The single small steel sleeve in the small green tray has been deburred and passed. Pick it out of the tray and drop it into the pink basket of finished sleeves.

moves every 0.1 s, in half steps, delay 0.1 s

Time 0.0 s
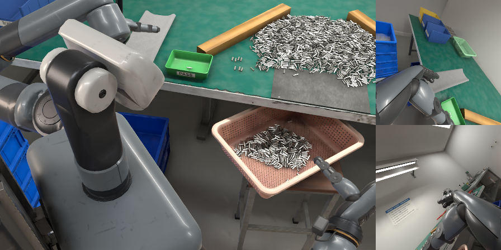C547 R579638359492494600594467505096t517487622i529606624m506607625r482607621e527682235 L470638463561550562579457456096t517513622i529394624m506393625r482393621e380628402

hold
Lm500502500
Lm500519499r501511502
Lm500544486r504542495
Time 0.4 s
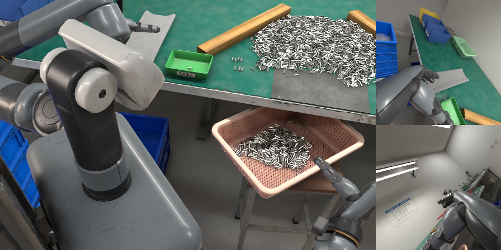C547 R579638359492494600594467505096t517487622i529606624m506607625r482607621e527682235 L470638463561550562579457456096t517513622i529394624m506399625r482396622e380628402

Li500501500m500554464r505563468
Lm500540458r503550450
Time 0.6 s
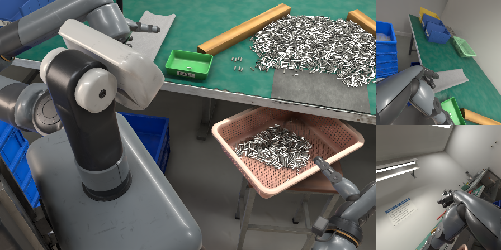C547 R579638359492494600594467505096t517487622i529606624m506607625r482607621e527682235 L470638463561550562579457456085t517513622i529394624m506428617r485424620e380628402

Lm500517470r501522458
hold
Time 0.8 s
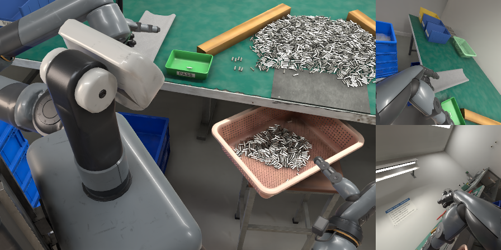C547 R579638359492494600594467505096t517487622i529606624m506607625r482607621e527682235 L470638463561550562579457456071t517513622i529395624m506455582r487460576e380628402

L500500500m500501494r500501493
Li500501501m500500496r500499495
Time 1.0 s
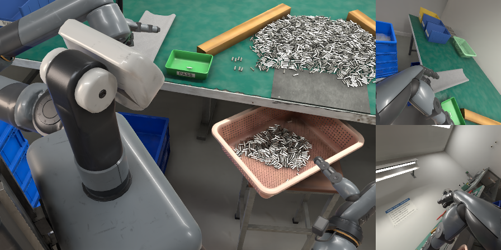C547 R579638359492494600594467505096t517487622i529606624m506607625r482607621e527682235 L470638463561550562579457456071t517513622i529395624m506456579r487460571e380628402

L512502510497502504500t500494502i499511502m500500497r500499496e510498522
L529506525495508512500t500489502i498516500e526492549
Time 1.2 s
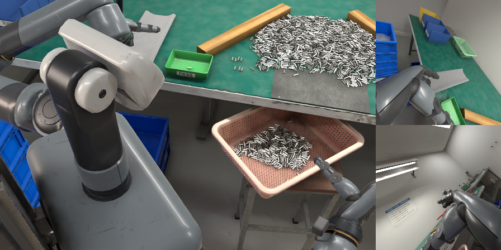C547 R579638359492494600594467505096t517487622i529606624m506607625r482607621e527682236 L470639463561551561579458456068t517512622i529398625m506456576r487460568e381628404

L542514536492512518500t500488501i499513498e535492565
L544522540489516522500t500489499i499510492e543494563
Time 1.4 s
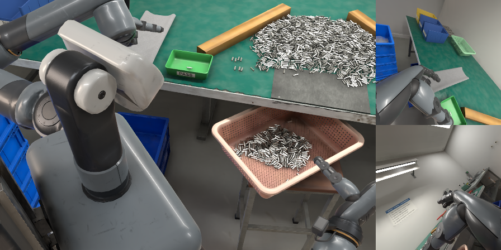C547 R579638359492494600594467505096t517487622i529606624m506607625r482607621e527682236 L474639466560555558580461454056t517505624i528409625m506456575r487460567e382628407

L542526536487518527500t500490494i499511486e546496561
L538528532486520528500t500488486i499511487e544480553
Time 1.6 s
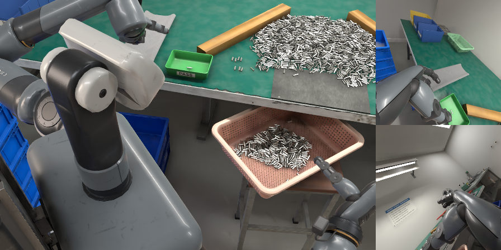C547 R579638360493494600594467505096t517487622i529606624m506607625r482607621e527682235 L478643470558562552580466451045t517498623i527416620m506456575r487460567e387627415

L534532530486520528500t500489485i499510492e541474544
L533534528488520529500t500490490i499510498e539476538
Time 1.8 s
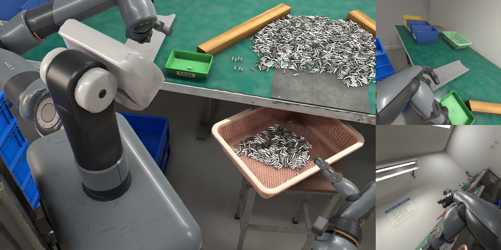C547 R579639359493494600594467505096t517487622i529606624m506607625r482607621e527682236 L483647474553574542580473446030t517487612i527425609m506456575r487460567e394623423

L533534528488520529500t500490496i499510500e542468536
L530536527486520528500t500490499i499505500
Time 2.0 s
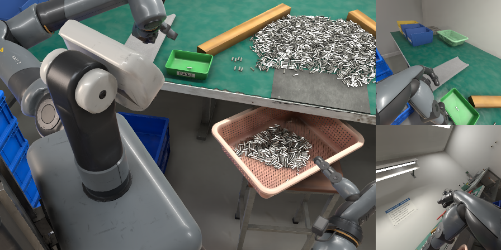C547 R579638360492494600594467505096t517487622i529606624m506607625r482607621e527682236 L487651477548581535578480441021t517481608i526432609m506456575r487460567e399620427

L528536523486520528500t500495500i500501500
L528538523487520527500t501497499i500504498m500500498r500500498
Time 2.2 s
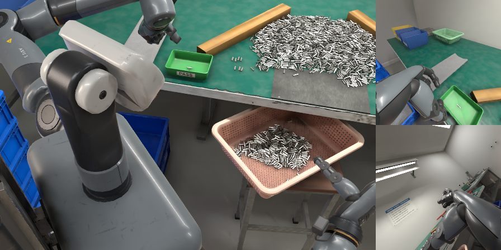C547 R579638360492494600594467505096t517487622i529606624m506607625r482607621e527682236 L489655479543586529576483437015t517477608i526434609m506456575r487460567e401618428

L528542523487520527500t500503500i500502500m500501500r500500499
L528546523486520528500t500498500r500500501
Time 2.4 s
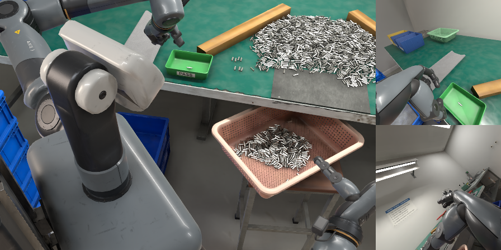C547 R579638359493494600594467505096t517487622i529606624m506607625r482607621e527682236 L492659481535591521573488432013t518476607i526435608m506456574r487460566e406613431

L527548522487518527500t500496500m500500501r500500501
L526548520490516524500
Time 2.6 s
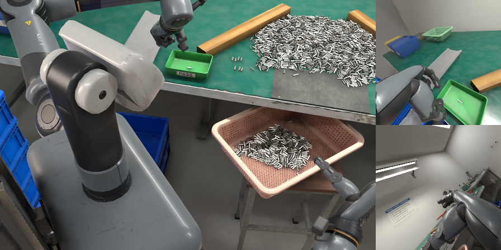C547 R579638360493494600594467505096t517487622i529606624m506607625r482607621e527682236 L495666484524596513568493427012t518475608i526435609m506457575r487460567e417605435

L522546516492514518500t500496499i499505498m500500499r500500499e565458511
L518540513493510513500t500492497i499510495m500500497r500500497e557462506
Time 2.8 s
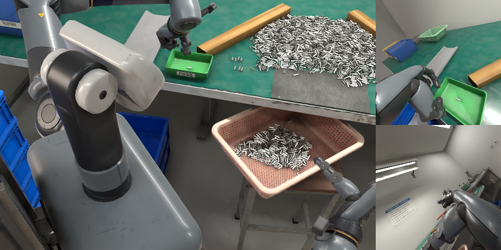C547 R579638359493494600594467505096t517487622i529606624m506607625r482607621e527682236 L498671485517598508564495424009t518472607i525437609m506456575r487460567e424600436

L512526510496506509500t499500500i500499500m500499500r500500501e539474502
Lt500502501m500500501r500500501e518490500
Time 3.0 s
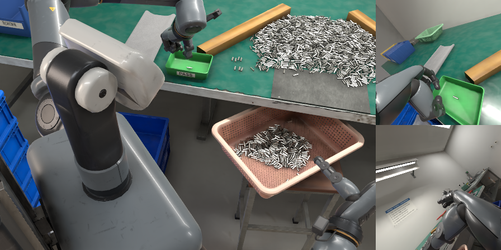C547 R579639359493494600594467505096t517487622i529606624m506607625r482607621e527682236 L499674486514599506563496422003t518468606i525442606m506456573r487460565e427598436

hold
hold
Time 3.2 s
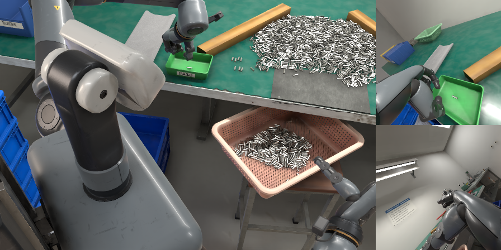C547 R579639360492494600594467505096t517487622i529606624m506607625r482607621e527682236 L499675487513599506562497422009t517471607i526436608m506456575r487460567e430596436

L501502502
L511510508
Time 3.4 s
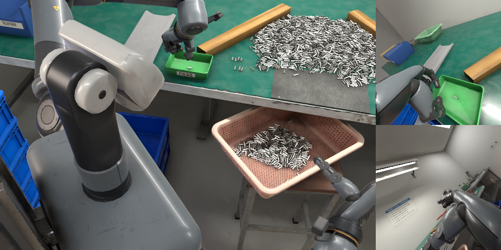C547 R579638359492494600594467505096t517487622i529606624m506607625r482607621e527682236 L499675487513599506562497422009t517472607i526436609m506456575r487460567e429596436

L518522513
L521534514e547480500
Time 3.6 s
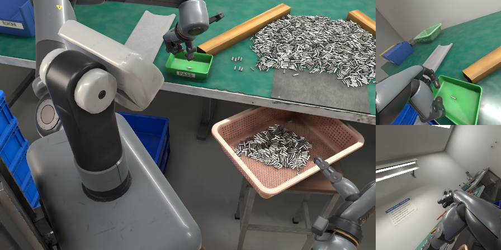C547 R579638359492494600594467505096t517487622i529606624m506607625r482607621e527682236 L501677488513599506563497422009t518472607i526436609m506456575r487460567e434595437

L518542513e550484500
L512542510501502497500e539494502
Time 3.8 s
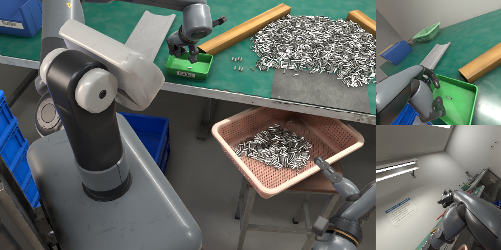C547 R579638359493494600594467505096t517487622i529606624m506607625r482607621e527682236 L503680489513599506562497422009t518472607i526436609m506456575r487460567e437594437

L505542504e526502502
L501534502
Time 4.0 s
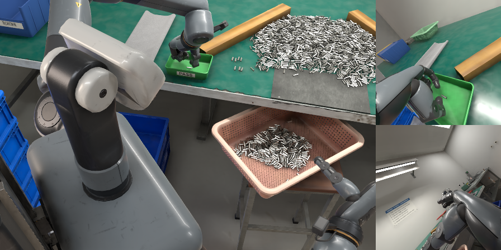C547 R579639359493494600594467505096t517487622i529606624m506607625r482607621e527682235 L504685490513599506562496422009t518472607i526436609m506456575r487460567e442593437

L500528500500500500500
L500518500
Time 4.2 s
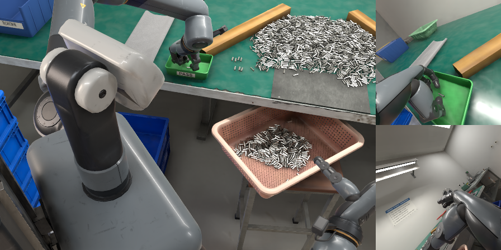C547 R579639360492494600594467505096t517487622i529606624m506607625r482607621e527682236 L504689490514599506562496422009t518472607i526436609m506456575r487460567e445593437

L500512500
L500506500
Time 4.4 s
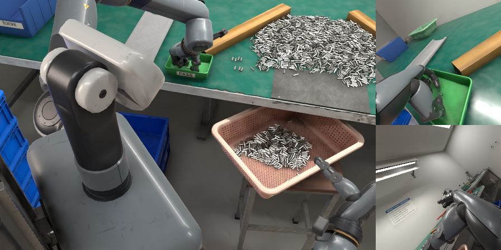C547 R579639359492494600594467505096t517487622i529606624m506607625r482607621e527682236 L504691490514599506562496422009t518472607i526436609m506456575r487460567e446594437

hold
hold
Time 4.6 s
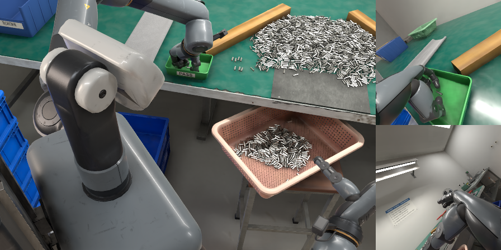C547 R579638359492494600594467505096t517487622i529606624m506607625r482607621e527682236 L504691490514599506562496422009t518472607i526436609m506456575r487460567e446594437

L500502500
L500504500
hold
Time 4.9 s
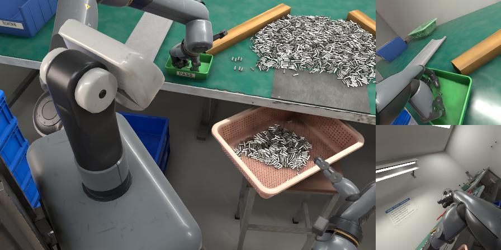C547 R579638359492494600594467505096t517487622i529606624m506607625r482607621e527682236 L504692490514599506562496422009t518472607i526436609m506456575r487460567e446594437

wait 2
L500502500
hold
L500502500
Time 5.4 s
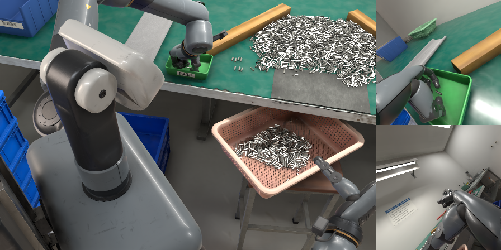C547 R579638359492494600594467505096t517487622i529606624m506607625r482607621e527682236 L504692490514599506562496422009t518472607i526436608m506456575r487460567e447594437

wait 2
Lt500495500i500504500
hold
Li500504500
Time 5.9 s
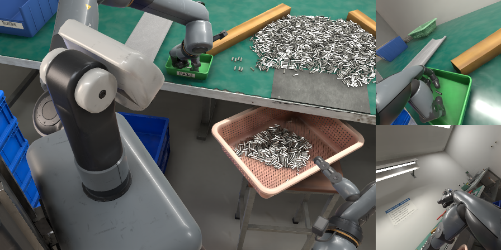C547 R579638359492494600594467505096t517487622i529606624m506607625r482607621e527682236 L504692490514599506562496422006t518470607i525438608m506456575r487460567e447594437

Li500504500
Li500504500
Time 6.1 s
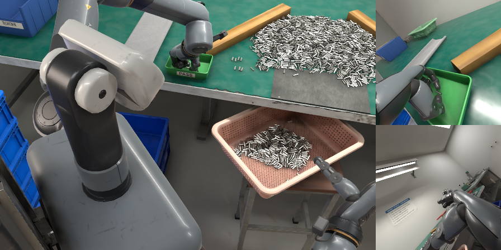C547 R579638359492494600594467505096t517487622i529606624m506607625r482607621e527682236 L504692490514599506562496422002t518467607i525440608m506456575r487460567e447594437

Lt500498500i500504500
Lt500497500i500504500
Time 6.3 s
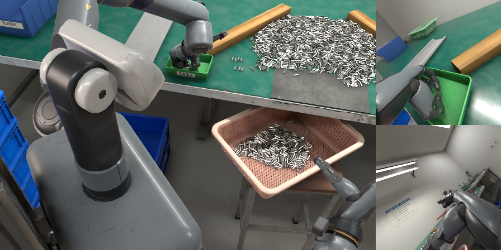C547 R579638359492494600594467505096t517487622i529606624m506607625r482607621e527682236 L504692490514599506562496422001t518467607i525442608m506456575r487460567e447594437

Lt500497501i500504501
Lt500497501i500504501
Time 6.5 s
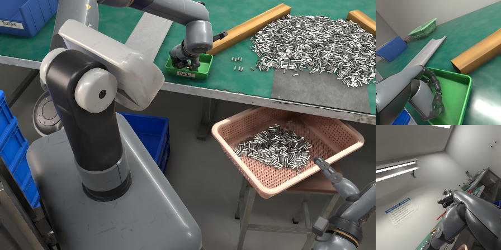C547 R579638359492494600594467505096t517487622i529606624m506607625r482607621e527682236 L504692490514599506562496422000t518466607i525445608m506456575r487460567e447594437

Lt500496500i500504500
Lt500500499i500501499
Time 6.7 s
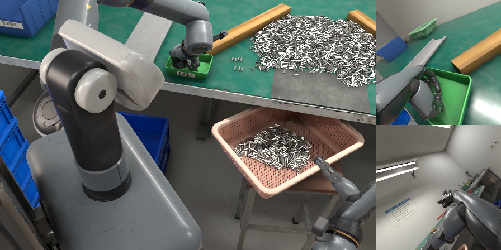C547 R579638359492494600594467505096t517487622i529606624m506607625r482607621e527682236 L504692490514599506562496422000t518464608i524447609m506456575r487460567e447594437

Lt500498498i500502498m500500498r500500499
Lt500497498i500503497m500500497r500500497
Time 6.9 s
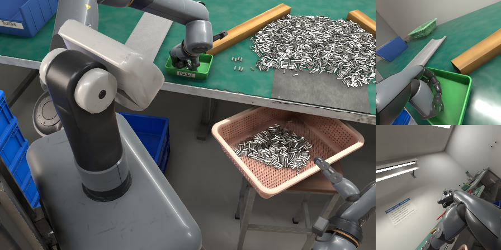C547 R579638359492494600594467505096t517487622i529606624m506607625r482607621e527682236 L504692490514599506562496422000t518464607i524448609m506456575r487460566e447594437

Lm500500497
L500498500i500503499m500500497r500500497
